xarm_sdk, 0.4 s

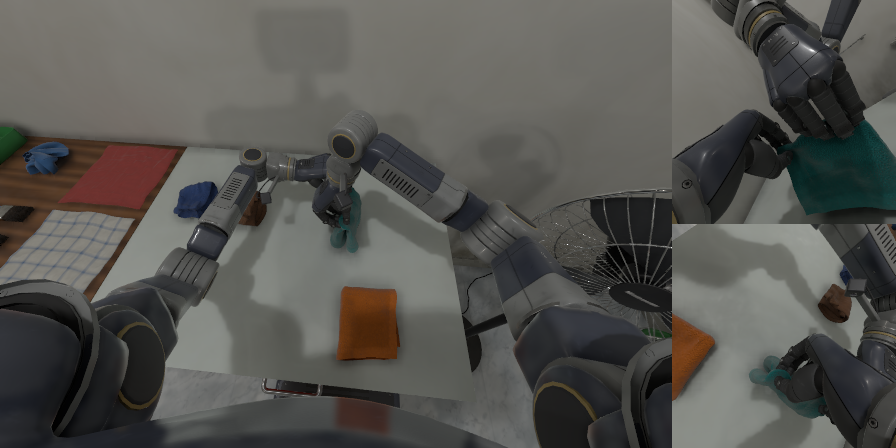R 440 19 924, 0 -44 -90, 0 90 -44, 3, tips 16 40 123, 21 58 125, 4 58 124, -13 54 121, -27 54 109. L 542 22 924, 3 -72 -70, -3 70 -72, 2, tips 16 -42 122, 22 -59 125, 4 -58 125, -13 -53 122, -28 -55 110. Base. Head 5 57. Camera 104 7 1431, 54 5 -84, 9 -100 0
right.set_servo_cartesian([440.1, 19.4, 923.6, -153.9, -0.1, 180.0])
right.set_gripper_position(30)
right.move_thumb(15.7, 39.6, 123.2)
right.move_index(20.9, 57.8, 124.9)
right.move_middle(3.9, 58.0, 124.4)
right.move_ring(-13.0, 53.6, 121.4)
right.move_little(-27.2, 54.4, 109.3)
left.set_servo_cartesian([542.3, 21.5, 923.7, -134.2, 0.0, -177.9])
left.set_gripper_position(18)
left.move_thumb(15.6, -41.7, 122.2)
left.move_index(21.5, -59.0, 125.5)
left.move_middle(3.7, -58.5, 125.0)
left.move_ring(-12.7, -52.8, 121.9)
left.move_little(-27.7, -55.2, 109.5)
base.move(0.0, 0.0, 0.0)
head.move(4.9, 56.9)

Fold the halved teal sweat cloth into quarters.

right.set_servo_cartesian([440.4, 39.2, 908.7, -153.9, -0.1, 180.0])
right.set_gripper_position(0)
right.move_thumb(17.7, 58.5, 115.1)
right.move_index(20.5, 46.9, 121.1)
right.move_middle(4.3, 52.6, 122.1)
right.move_ring(-12.9, 53.3, 121.3)
right.move_little(-27.0, 54.4, 109.3)
left.set_servo_cartesian([542.2, 41.5, 908.2, -134.2, 0.0, -177.9])
left.set_gripper_position(0)
left.move_thumb(17.2, -58.0, 115.1)
left.move_index(20.4, -46.2, 120.6)
left.move_middle(4.1, -52.5, 122.2)
left.move_ring(-12.7, -52.7, 121.9)
